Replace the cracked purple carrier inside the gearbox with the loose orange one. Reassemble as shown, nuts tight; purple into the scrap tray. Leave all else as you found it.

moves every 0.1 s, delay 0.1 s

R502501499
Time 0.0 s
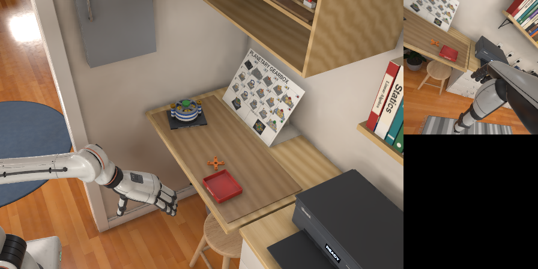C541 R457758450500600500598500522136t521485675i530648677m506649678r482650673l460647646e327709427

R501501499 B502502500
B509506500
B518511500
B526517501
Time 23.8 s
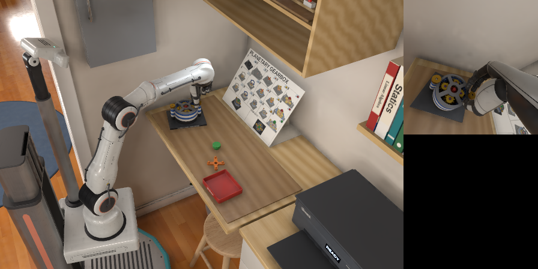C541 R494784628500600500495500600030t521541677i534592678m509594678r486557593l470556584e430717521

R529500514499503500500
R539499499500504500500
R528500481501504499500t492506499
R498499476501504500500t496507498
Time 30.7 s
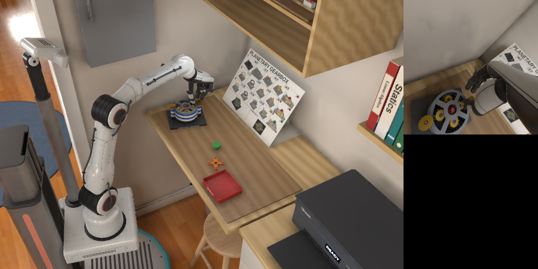C541 R498783633500600499557501582029t522540677i534591678m509592678r486557594l470556584e422714520

R512499469m500501500
R485499481m500501500
R466498505
R467500519
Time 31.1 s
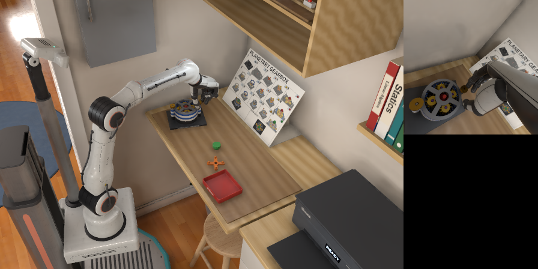C541 R500783625500600500558500582033t521541677i534600680m509592678r486557594l470556584e420712515

R495501512i499491498
R514502502i500498499m500492498
R514501498m500494499
Rm500498500
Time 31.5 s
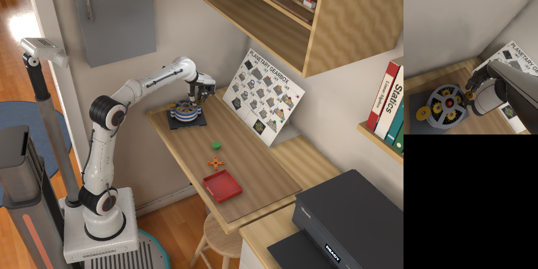C541 R499784629500600499557501582029t521541677i534591677m509592678r486557594l470556584e421713517

Ri500501501m500501500
Rm500501500
Rm500501500
Rt500502500i500498500m500499500
Rt500505500i500494500m500495500
Rt500505500i500494500
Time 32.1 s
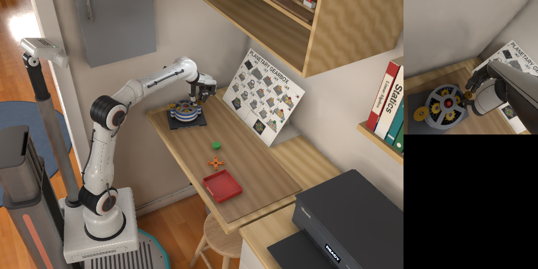C541 R499784629500600499557501582029t521542677i534592678m509592678r486557594l470556584e421713518

Rt500505500i500494500m500495500
Rt500505500i500494500m500495500
Rt500500499i500498499m500495500
Rt500503499i499497499m500499500
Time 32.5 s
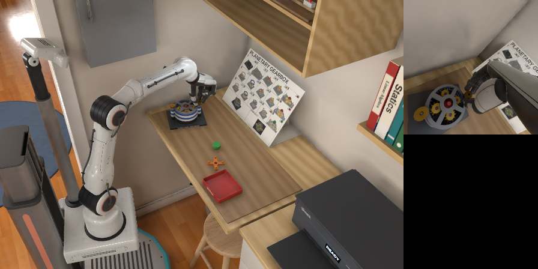C541 R499784629500600499557501582018t521546677i534585679m509586678r486557594l470556584e421713518

Rt501510497i499495498m500498498r500500498l500500498
Rt502517496i499492498m500496497r500500496l501500496
Rt502518495i499491497m499494497r500500496
R500498499500501500500i498491497m499493497r500500496l501501496
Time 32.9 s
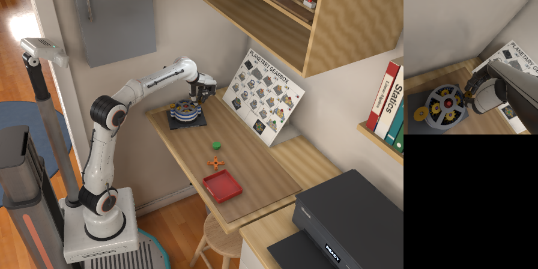C541 R499784629500600499557501582016t521547676i534584678m509585677r486557592l470556583e421713518

R500498499500510500500t501516495r500500496l501501496
R500499499500521500500r500501496
R499499499500527500500r500501496l500501497
R499498499500529499500r500501496l500501497
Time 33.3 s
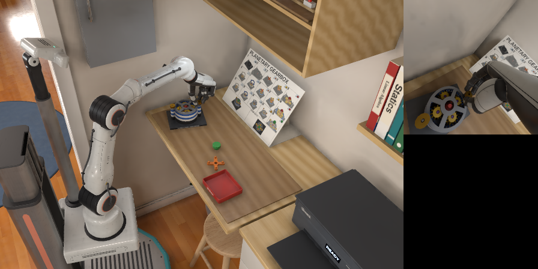C541 R499784629499600499570501572014t522548676i534584678m508584677r486557586l470557578e420713518

R500498499499533499500
R500498499499534499500t500515495r499501497l500501497
R500498499499511499500
R500498499499482499500i498491497r499502498l500501498
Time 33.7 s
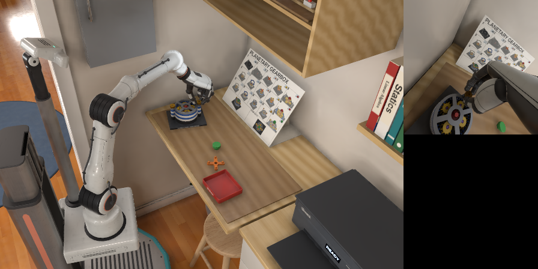C541 R499784629499600500595501531014t522548676i534584678m508584677r486558582l470558574e419715523

R500498498499468500500
R501498498500467500500
R501498499501470500500r500502498
R501498498501471500500
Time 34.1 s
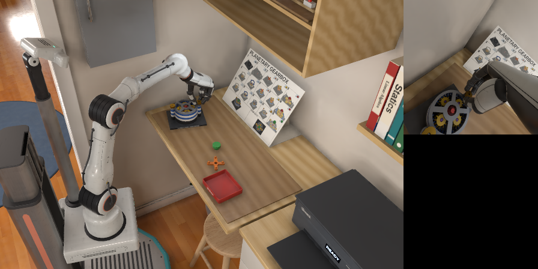C541 R499784629500600498578501563014t522548676i534584678m508584677r486560580l469559573e420713519

R500498498501473500500
R500498499501473501500
R500499499501473501500
R501499499501472501500
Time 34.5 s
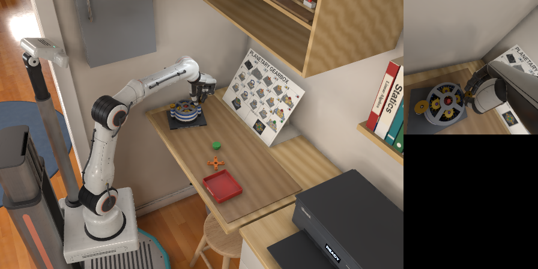C541 R499784629500600498544502590014t522548676i534584678m508584677r486561579l469559572e423714518

R501499499501470501500
R500499499501469501500
R500499499501467501500
R500499499501464502500t499515496
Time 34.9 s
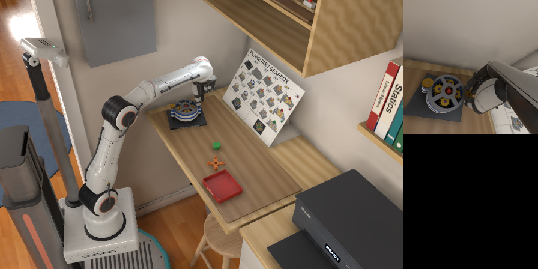C541 R499783629501600499494501600014t522548676i534584678m508584677r486561579l469559572e434719525

R500500499500463502500
R500498499500475502500
R499496499
R499495499500499501500
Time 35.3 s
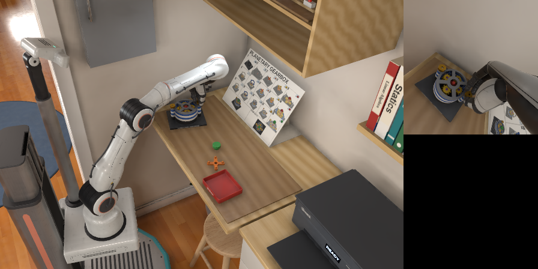C541 R499783629501600500454501589014t521548676i534583678m508584677r486561579l469559572e443727532

hold
hold
R500490499500501500500
R502483499500503500500
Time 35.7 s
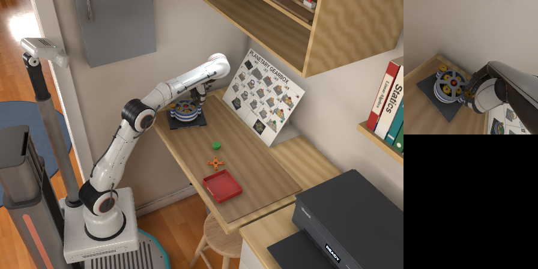C541 R499783629500600500453500588014t521548676i534583678m508584677r486561579l469559572e444728532

R505486500500509500500
R508495502500514500500
R509500503501515500500
R510503502501516499500
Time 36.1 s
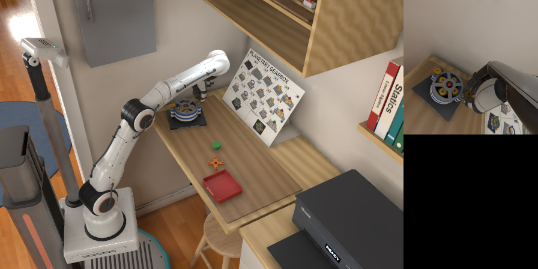C541 R501778630499600499465501594014t520548676i534583678m508584677r486561579l469559572e443727531

R510506502500517499500
R510508502501517499500
R510512502501517499500
R510514502501517499500
